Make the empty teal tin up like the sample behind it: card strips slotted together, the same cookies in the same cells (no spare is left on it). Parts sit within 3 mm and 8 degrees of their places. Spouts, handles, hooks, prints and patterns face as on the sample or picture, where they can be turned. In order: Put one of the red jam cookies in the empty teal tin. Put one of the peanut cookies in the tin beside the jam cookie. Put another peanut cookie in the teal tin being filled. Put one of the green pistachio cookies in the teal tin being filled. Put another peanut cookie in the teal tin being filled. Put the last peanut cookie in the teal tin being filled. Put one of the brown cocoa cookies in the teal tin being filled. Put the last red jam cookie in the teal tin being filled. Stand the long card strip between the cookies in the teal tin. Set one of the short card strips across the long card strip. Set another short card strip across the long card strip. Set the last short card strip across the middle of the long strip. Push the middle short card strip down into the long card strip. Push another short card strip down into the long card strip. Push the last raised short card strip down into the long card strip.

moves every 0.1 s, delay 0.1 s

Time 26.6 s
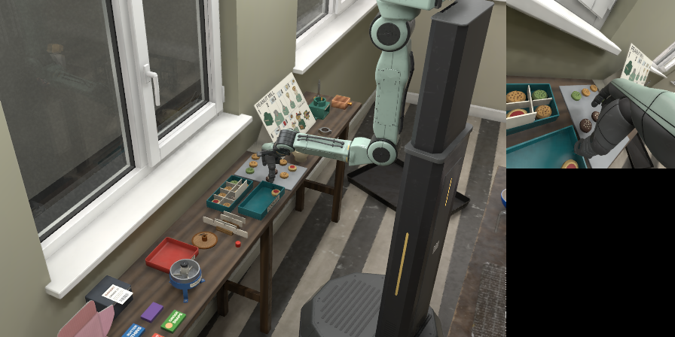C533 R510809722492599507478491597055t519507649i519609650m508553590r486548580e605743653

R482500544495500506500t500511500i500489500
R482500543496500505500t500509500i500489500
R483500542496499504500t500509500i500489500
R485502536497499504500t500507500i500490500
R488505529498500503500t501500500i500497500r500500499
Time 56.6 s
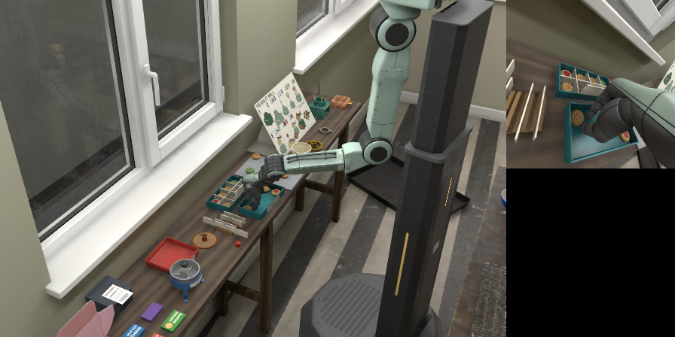C533 R496818680500600500453500588002t520541649i521572650m508553590r487549579e598743656

R503489502
hold
hold
hold
R501492509499501500500t500498500i499502500
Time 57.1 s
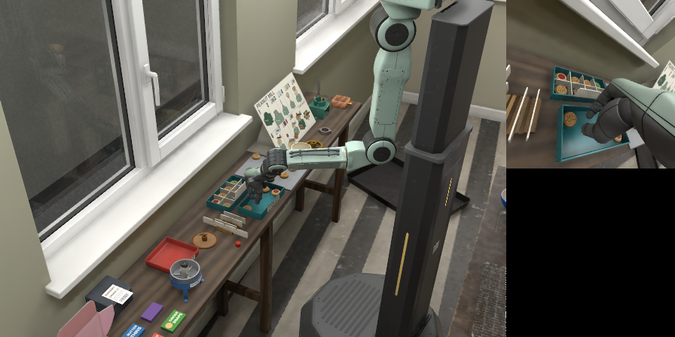C533 R497814682500600500453500588004t519540649i521572650m508553590r487549579e601743656

R503485520499504501500t500494500i499506500
R505489534499508503500t500491500i499509500
R505496545499511504500t500490500i499511500
R503500552498514505500t500491500i499509500
R501500554499517506500t500495500i499505500
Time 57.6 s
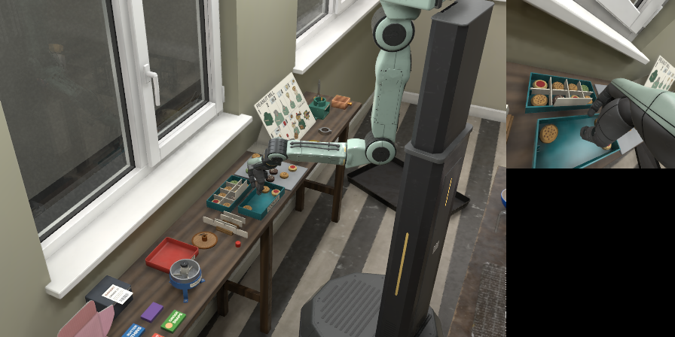C533 R499810695496600498463500593017t519531649i520581650m508553590r487549579e601743655

R497500554499518506500
R494500553500518506500
R491500552500517505500
R489501550501516505500
R490502543501513504500
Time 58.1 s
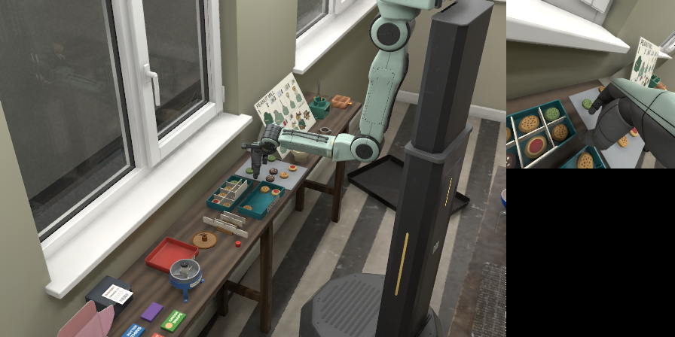C533 R497810724484599498494501600024t519526649i520586650m508553590r487549579e590743660

R492504534501509503500
R495506521501505502500
R498508509501503501500
R499506503
R499503502
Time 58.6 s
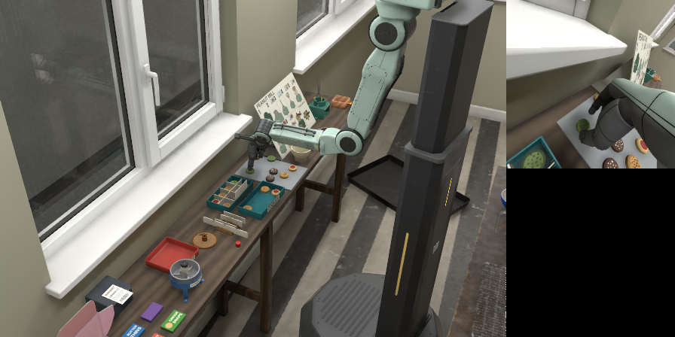C533 R494813740479598501509501600024t519526649i520586650m508553590r487549579e580741666

hold
R500501500
hold
hold
hold
R500507500
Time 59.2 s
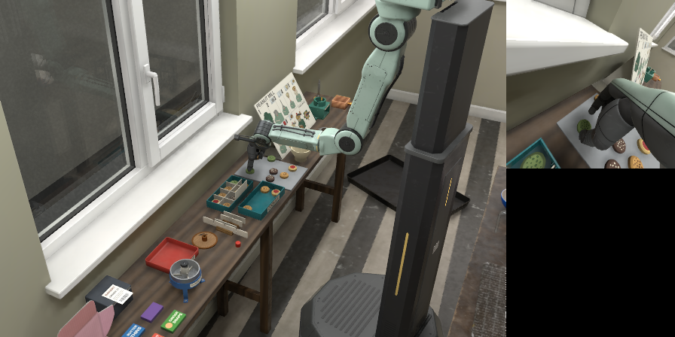C533 R494813741479598502510500600024t519526649i520586650m508553590r487549579e580741667

R500514500
R500515500
R500511500
R500506500
hold
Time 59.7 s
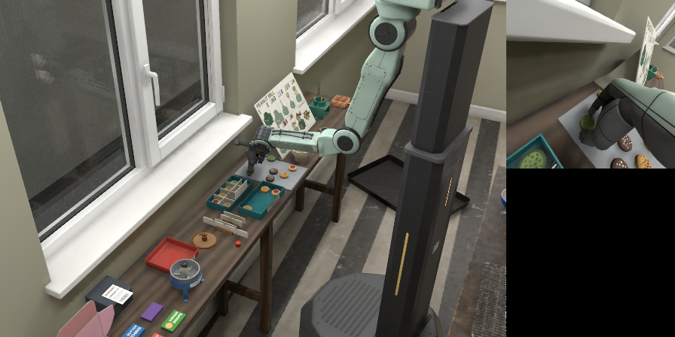C533 R494820741479598502509500600024t519526649i520586650m508553590r487549579e579741667

hold
Rt500503500i500499500
Rt500506500i500496500
Rt500506500
Rt500505500i500496500
Rt500505500i501495500
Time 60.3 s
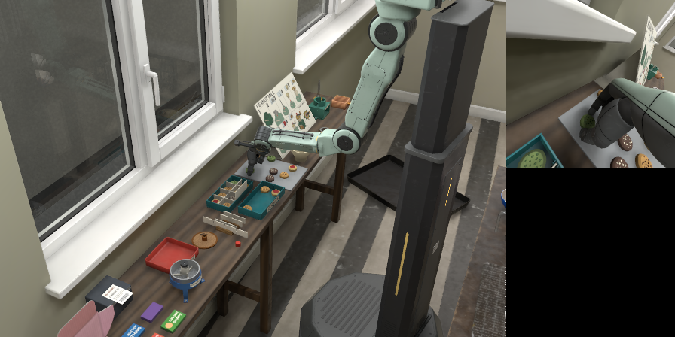C533 R494820741479598502509500600018t519531649i520583650m508553590r487549579e578741667

Rt500503499i500497499m500500499
Rt501506498i501494498m500499496r500500497
hold
R500499500t500507499i501494499m500500496r500500496
R500491500m500500496r500500497
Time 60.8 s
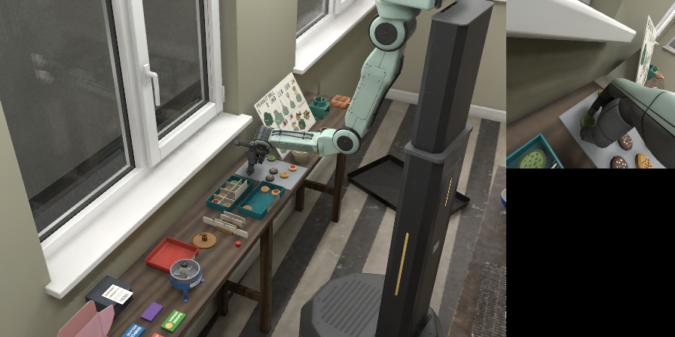C533 R494820741479598502510500600016t520532648i520582649m508552586r487549577e578741667

R500483499500499500500m500500496r500500497
R500482498500495500500m500500496r500500497
R501485497500491500500
R502488495500484500500m500501497r500501497
R503491493500478500500
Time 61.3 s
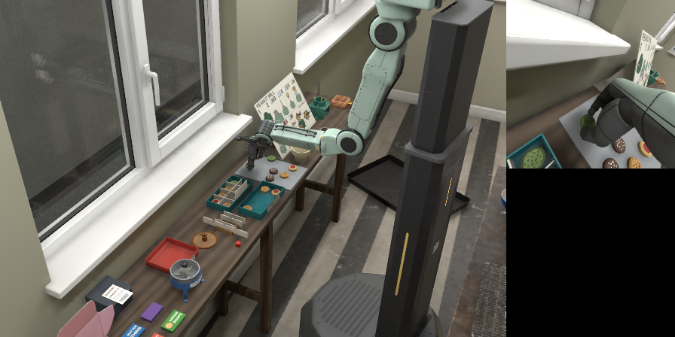C533 R494812740479598500502500600015t519533649i520582650m508552581r487549572e582741666

R503495492500475500500
R503498491500475501500m500500499r500501498
R502499492500476501500
R502499492500477500500
R502499493500477500500
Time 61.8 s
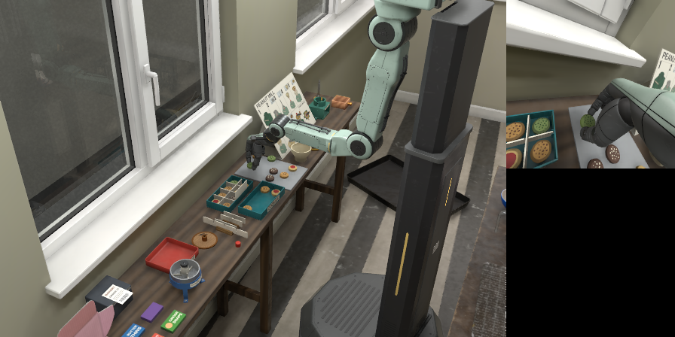C533 R495810735481598491459500591016t519533649i520582650m508553578r487550569e590743662

R502500493500476500500
R502500493500476500500
R502500493500476500500
R501500493499475500500
R501500493499473500500
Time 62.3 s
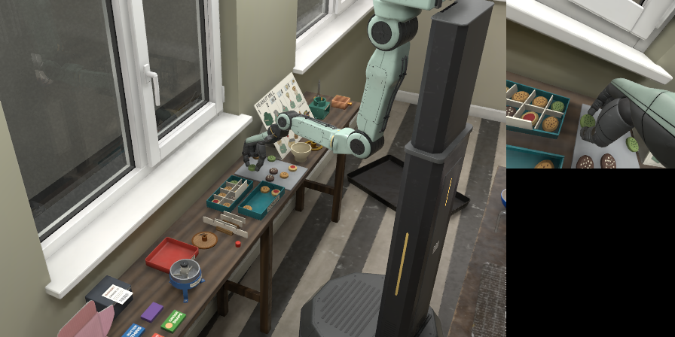C533 R496810730487598484423500564016t519533649i520582650m508553578r487550569e591743664

R502500492500471500500t502506498
R502500491500470500500
R502500491499469500500
R501500491499468500500
R501500491499468499500
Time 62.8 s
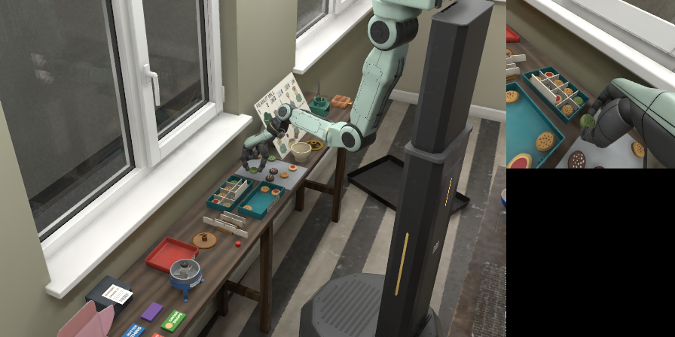C533 R497810726497598480401500514016t520533648i520582650m508553578r487550569e585741673

R502500491500468499500
R502500490500468499500
R502500489499468499500
R502500489499468499500
R502500489500468499500
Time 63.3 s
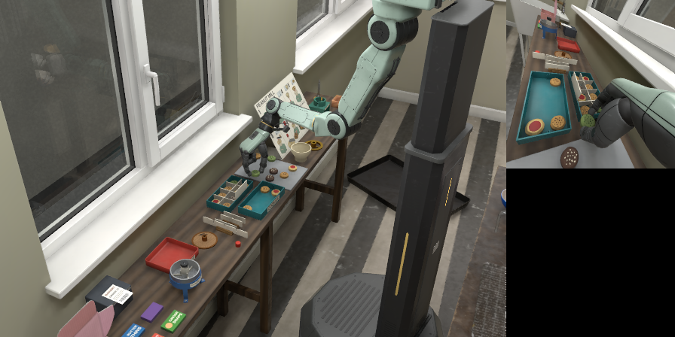C533 R499810720509598482411500455016t520533648i520582650m508553578r487550569e573735686

R502500489500468499500
R501500489500468499500
R502500488500469499500
R502500487500469499500
R502500486500469499500
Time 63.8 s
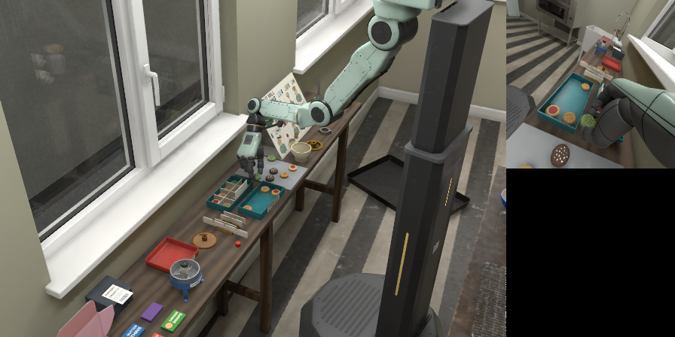C533 R500810715518598490452500412016t520533648i520582650m508553578r487550569e559727693

R502499486500469499500
R502499487500473499500
R501500488500478500500t500506499
R502500480500485500500
R504500467500493499500
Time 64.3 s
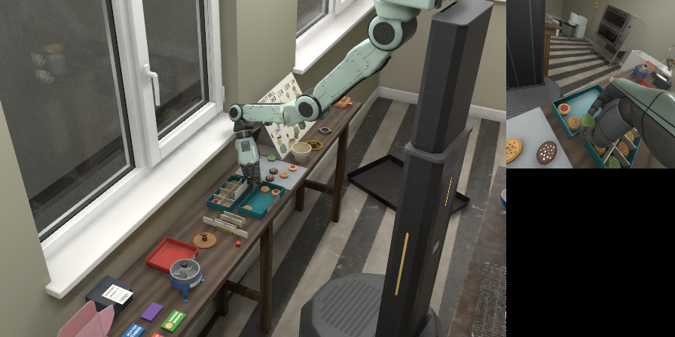C533 R501810708520598501503500400016t520533648i520582650m508553578r487550569e548722692

R503500457500497499500
R501500452
R500500456
R499501463
R499503475
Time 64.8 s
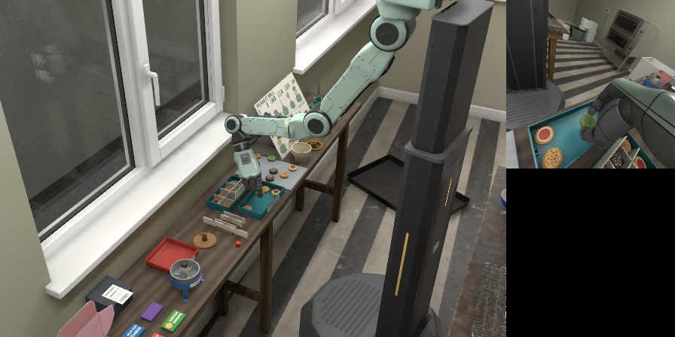C533 R501810686521598503511501401016t520532648i520582650m508553578r487550569e555731678

R500505486
R500504493
R500503497
R500502499
R500501499
